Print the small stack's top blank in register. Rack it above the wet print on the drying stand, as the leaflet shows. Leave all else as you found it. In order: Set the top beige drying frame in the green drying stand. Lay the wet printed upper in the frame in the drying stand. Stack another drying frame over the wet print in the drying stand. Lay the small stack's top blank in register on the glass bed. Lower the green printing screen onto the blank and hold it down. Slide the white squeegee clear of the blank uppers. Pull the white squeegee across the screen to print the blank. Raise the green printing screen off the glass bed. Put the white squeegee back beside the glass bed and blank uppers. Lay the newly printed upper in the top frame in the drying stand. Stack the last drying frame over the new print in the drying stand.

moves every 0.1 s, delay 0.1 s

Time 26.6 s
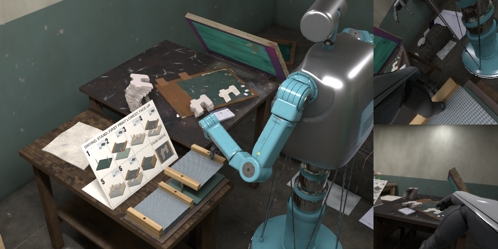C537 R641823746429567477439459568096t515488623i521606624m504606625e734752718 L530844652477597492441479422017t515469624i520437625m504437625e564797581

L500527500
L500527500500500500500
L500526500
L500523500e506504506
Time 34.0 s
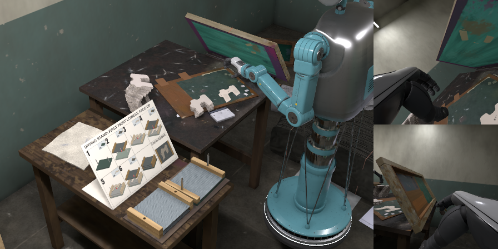C537 R674823821429567479441459570096t515488623i521606624m504606625e766752790 L555811776464579549546561436040t515481624i521426625m504426625e622806679

hold
hold
hold
hold
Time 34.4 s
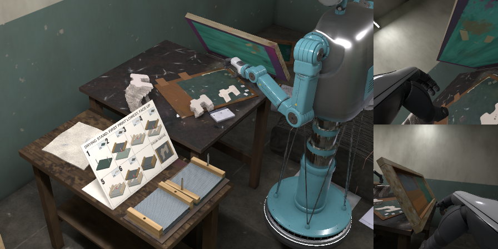C537 R674823821429567479441459570096t515488623i521606624m504606625e766752789 L555811776464579550546561436040t515481624i521426625m504426625e622806678

hold
Li501499500
Lt501504501i500494502m500505498
Lt500514502i498484502m501520485
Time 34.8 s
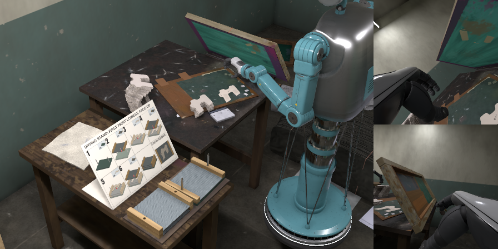C537 R674823821429567480441459570096t515488623i521606624m504606625e766752789 L555811776464579550546561436041t515482625i521424626m504427625e622806679

Lt500524500i495476500m502527469
Lt500526498i495478498m502524456
Lt500519497i496484497m502512468
Lm501501483
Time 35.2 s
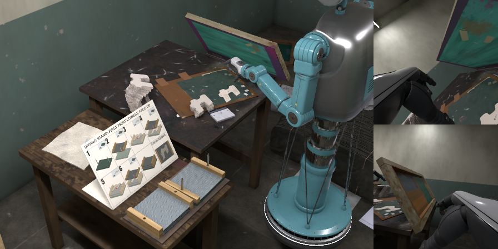C537 R674823821429567480441459570096t515488623i521606624m504606625e766752789 L555811776464579550546561436067t515509624i516398625m506456582e622806679

Lm500500492
Li500498499
hold
hold
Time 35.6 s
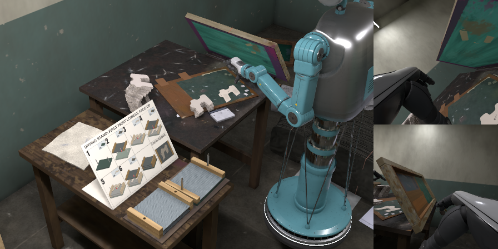C537 R674823821429567480441459570096t515488623i521606624m504606625e766752789 L555811776464579550546561436070t515512623i515398625m506456574e622806679

hold
L501508507496500497500t501492501i500503500e494500506
L501517514492500494500t501486501i500509500e486500512
L500524520489500492500t501485500i500510500e478499518
L500528523487500490500t500487495e472497521
